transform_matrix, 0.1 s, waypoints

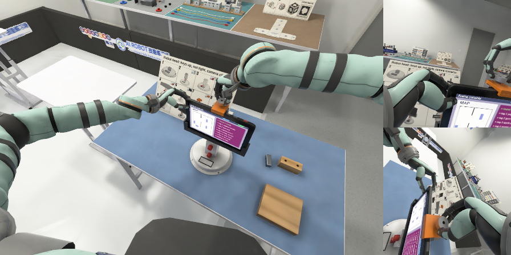R 514 -18 342, -1 0 -100, 84 54 -1, 19, tips 10 23 104, 19 55 105, 3 53 104. L 539 101 286, 5 -87 -48, -98 4 -17, 10, tips 13 -27 104, 18 -51 105, 4 -48 105. Base. Camera 88 13 733, 61 10 -79, 16 -99 0
right matrix: -0.541 0.841 -0.011 0.514 0.841 0.541 0.000 -0.018 0.006 -0.009 -1.000 0.342; gripper: 0.019; thumb: 0.010 0.023 0.104; index: 0.019 0.055 0.105; middle: 0.003 0.053 0.104
left matrix: -0.168 -0.985 0.049 0.539 -0.486 0.039 -0.873 0.101 0.858 -0.170 -0.485 0.286; gripper: 0.010; thumb: 0.013 -0.027 0.104; index: 0.018 -0.051 0.105; middle: 0.004 -0.048 0.105
base: 0.000 0.000 0.000

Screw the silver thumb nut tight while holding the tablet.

right matrix: -0.109 0.994 0.000 0.515 0.994 0.109 0.003 -0.017 0.003 0.000 -1.000 0.342; gripper: 0.004; thumb: 0.014 0.041 0.099; index: 0.017 0.043 0.101; middle: 0.004 0.049 0.103
left matrix: -0.169 -0.985 0.047 0.539 -0.482 0.041 -0.875 0.099 0.860 -0.170 -0.482 0.286; gripper: 0.000; thumb: 0.013 -0.044 0.098; index: 0.017 -0.038 0.100; middle: 0.004 -0.046 0.104
